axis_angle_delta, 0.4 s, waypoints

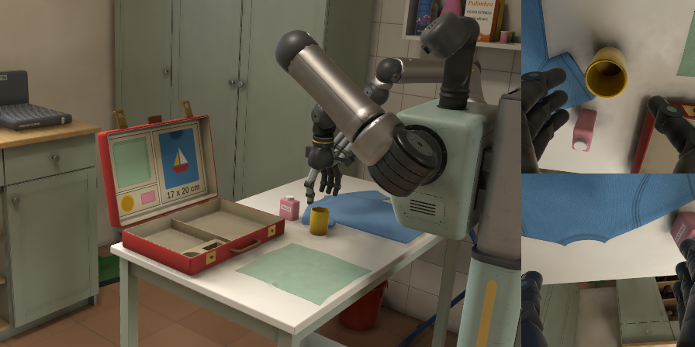R 456 -316 183, 38 -2 -92, 7 100 1, 126, tips 0 -75 145, 23 74 147, 0 74 147, -23 74 147. L 420 -107 123, 1 -7 -100, 7 99 -7, 78, tips 0 49 145, 23 -47 147, 0 -47 147, -23 -47 147. Base. Camera -326 1386 662, 52 -81 -28, -83 -55 6

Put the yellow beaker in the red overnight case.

right position: 0.0 0.0 0.0
left position: 0.0 -0.6 -1.2; rotation: 1.00 0.07 0.00 3.9; gripper: 8.0; thumb: 0.0 0.1 0.0; index: 0.0 0.0 0.0; middle: 0.0 0.0 0.0; ring: 0.0 0.0 0.0
base: 0.0 0.0 0.0
